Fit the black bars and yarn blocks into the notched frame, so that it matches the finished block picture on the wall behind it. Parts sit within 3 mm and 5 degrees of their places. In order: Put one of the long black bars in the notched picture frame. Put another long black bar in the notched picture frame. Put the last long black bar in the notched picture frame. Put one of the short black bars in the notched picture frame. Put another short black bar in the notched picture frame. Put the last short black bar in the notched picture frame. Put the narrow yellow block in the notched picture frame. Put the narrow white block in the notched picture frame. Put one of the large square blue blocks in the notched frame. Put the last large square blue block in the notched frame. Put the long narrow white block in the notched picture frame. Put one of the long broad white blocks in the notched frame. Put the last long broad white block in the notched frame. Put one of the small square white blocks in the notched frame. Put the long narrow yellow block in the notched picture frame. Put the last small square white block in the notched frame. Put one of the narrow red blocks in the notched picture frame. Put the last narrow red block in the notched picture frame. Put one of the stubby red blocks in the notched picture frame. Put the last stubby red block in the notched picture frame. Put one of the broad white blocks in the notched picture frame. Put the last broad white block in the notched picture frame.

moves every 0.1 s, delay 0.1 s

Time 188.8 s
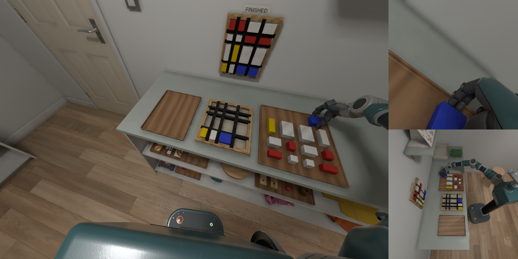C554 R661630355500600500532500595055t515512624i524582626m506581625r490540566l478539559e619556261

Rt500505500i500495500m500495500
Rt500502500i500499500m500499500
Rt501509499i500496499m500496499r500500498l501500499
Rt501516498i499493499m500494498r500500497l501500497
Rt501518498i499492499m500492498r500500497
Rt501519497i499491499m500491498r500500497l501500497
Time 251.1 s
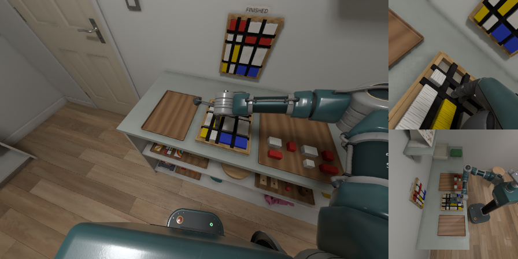C554 R533623354502600500531499595092t515493625i524600626m506601626r490542561l478540555e595548294

R499499499r500500502l500500502
R500498498t500501500m500498500r500499503l501499503
R507495495t500507500i500494500m500492500
R515492490t500511500i500491500m500489500r500499502
R526494483t500510500i500491499m500489500
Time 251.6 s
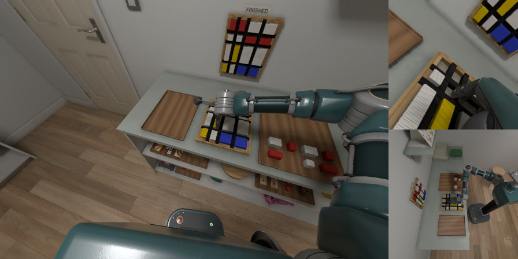C554 R535622352502600500531499595083t515498625i524597626m506595626r490541565l479539559e599547291

R535497478t500509499i500492499m500488499e530496470
R542499474t500510500i500490500m500488500e535498461
R545500472t500510500i500488500m500488500e537499454
R547501470t500511500i500488500m500489500e536501448
R547500470t500509500i500489500m500495500e532504444
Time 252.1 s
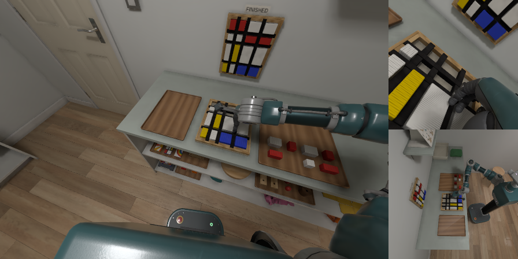C554 R553620341502600500530499595053t515512625i524582626m506578625r490540566l479539559e612546275

R548500470t500503500i500495500m500497500e528505440
R547499471499500501500t500503500i500496500
R547499471m500498500
R548500471t500508499i499495499m500495499r500500498l500500499
R548500470t500502500i500499500m500499500r500499500l501500500
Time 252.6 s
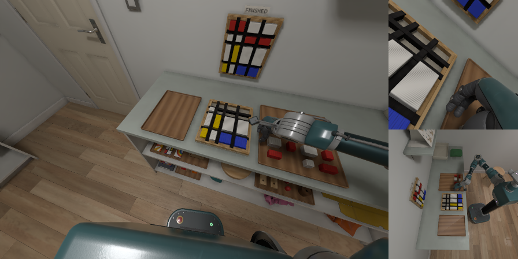C554 R578621326501600500530500595035t515521625i524571626m506571625r490540566l479539559e625549243

R547500470i500501500m500501500r500500501
R547500470r500500501l500500501
R546500471500501500500e491516443
R544500472
R540500475
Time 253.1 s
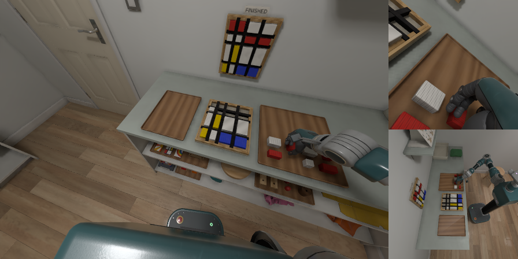C554 R604621310501600500531500595033t515523625i524571625m506571625r490540566l479539560e624556210

R535501478
R528503482
R519507488500500500500
R511510492
R505507496
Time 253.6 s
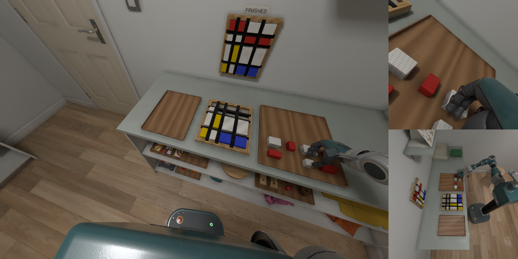C554 R621622300500600500531500595033t515523625i524571625m506571625r490540566l478539560e619559195

hold
R499500500
hold
hold
hold
R498505500
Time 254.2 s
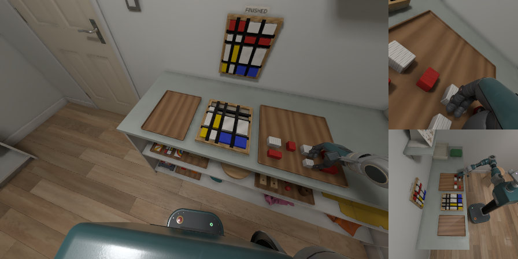C554 R623624299500600500531500595033t515523625i524571625m506571625r490540566l478539560e619559194

R497511501
R498513501e501503503
R499510500
R499505499
hold
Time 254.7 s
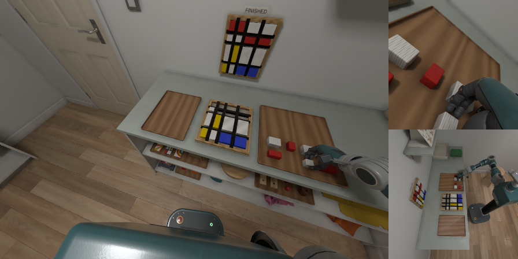C554 R622630299500600500531500595033t515523625i524571625m506571625r490540566l478539560e619560195

hold
R499499500
hold
hold
hold
R499499501
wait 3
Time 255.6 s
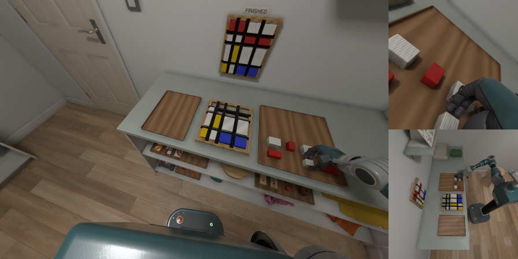C554 R622630300500600500531500595033t515523625i524571625m506571625r490540566l478539560e619560196

Rt500506500i500495500m500495500
hold
Rt500506500i500495500m500495500
Rt500502499i500499500m500499500
Rt501509498i500497499m500497499r500500499l501500499
Rt501515495i499494498m500494497r500500497l501500497
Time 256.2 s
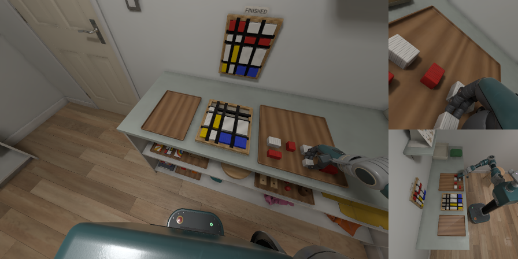C554 R622630300500600500531500595026t515526625i524567626m506567626r490540566l478539560e619560196

Rt501518495i499491498m500492497
Rr500500497l501500497
Rm499491497r500500497l501500497
R499496499r500500497
R498490499t502517495r500500497l500500498
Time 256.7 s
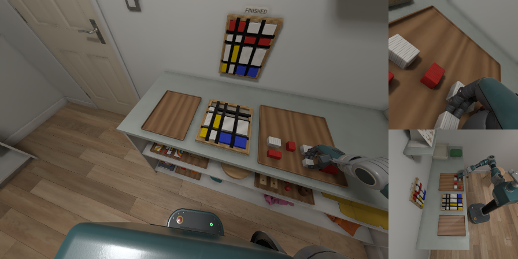C554 R622630300500600500531500595024t515528624i524567626m506567625r490540561l479539555e619560196

R498482500
R494476503i499491497m500492497r500501497l500500498
R487472509
R477476519
R467486528r500501499l500501499
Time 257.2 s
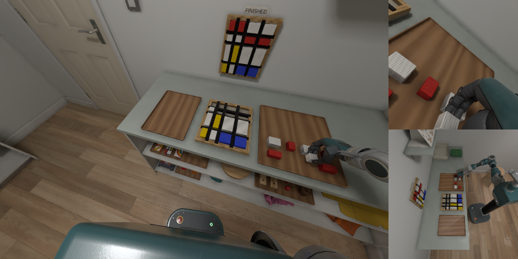C554 R619619302500600500531500595024t515528624i524566625m506567625r490540558l479539553e619560196

R461495534
R458500535
R457500535r499501499l500501499
R458499534
R458499534
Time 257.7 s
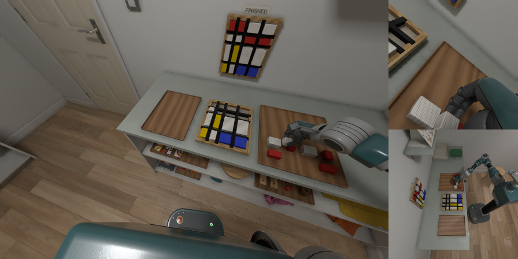C554 R598617320500600500531500595024t515528624i524566625m506567625r490542557l478541551e626554219

R458499534
R458499533e491487557
R458499533
R458498534
R458499533
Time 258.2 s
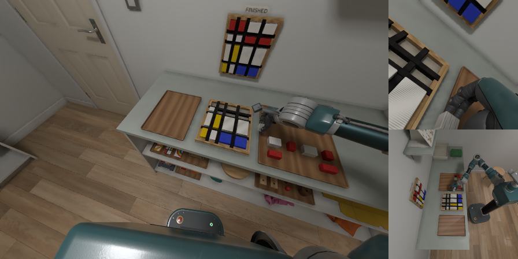C554 R575616340500600499531500595024t515528624i524566625m506567625r490542556l478541551e621546257

R458499533e476494550
R458499533e473494547
R458499533e471498544
R459499533e467500542
R460499531e466500538
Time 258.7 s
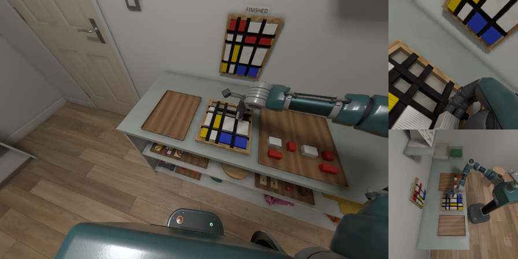C554 R555617357500600499531501595024t515528624i524566625m506567625r490542556l478541551e610545277

R464500529e468501532
R469502524
R474506520
R482511513
R490514507
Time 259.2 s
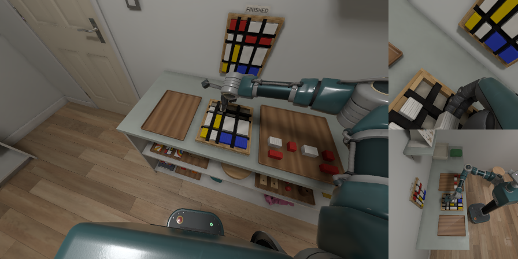C554 R539619371500600499531501595024t515528624i524566625m506567625r490542556l478541551e593546295

R496511503
R498506500
hold
hold
R499499499
hold
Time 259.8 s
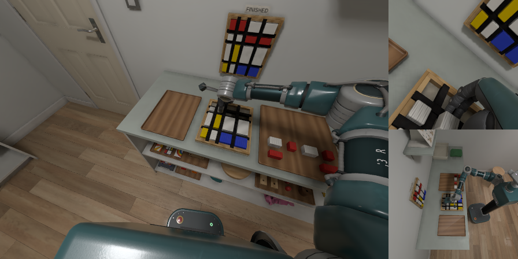C554 R538622372500600500531500595024t515528624i524566625m506567625r490542556l478541551e591548297

hold
R499499498
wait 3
R499501499
R500503499
R500504499500501499500
R499504499
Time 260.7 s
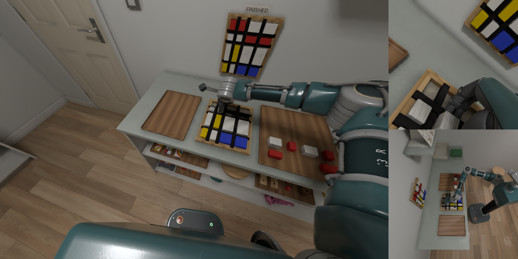C554 R538623372500600500531500595024t515528624i524566625m506567625r490542556l478541551e592548296

R498505499
R499506499
R499505499
R499504499
R499503499
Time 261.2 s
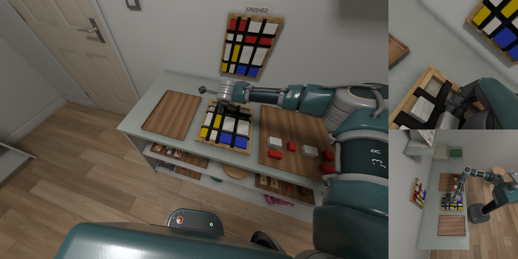C554 R538626372501600499532500595024t515528624i524566625m506567625r490542556l478541551e591550297

hold
hold
Rt501509498i499496499m500496499
Rt499500500i500499500m500499500
Rt500499500i500501500m500501500
